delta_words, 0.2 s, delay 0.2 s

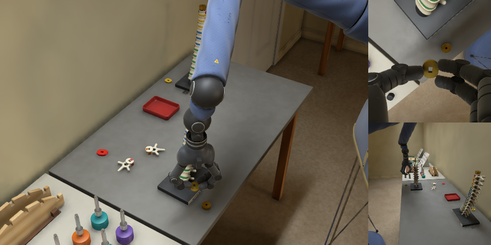R 33 1051 1003, -2 100 0, 98 2 19, 19, tips 0 -21 159, 15 21 160, -15 20 159. Base. Camera 1183, 0 62 78, 100 0 0

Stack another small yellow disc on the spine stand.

R right 3 up 108 away 48 ccw 15 close 15t500506497i500494497m500496498 B500500500
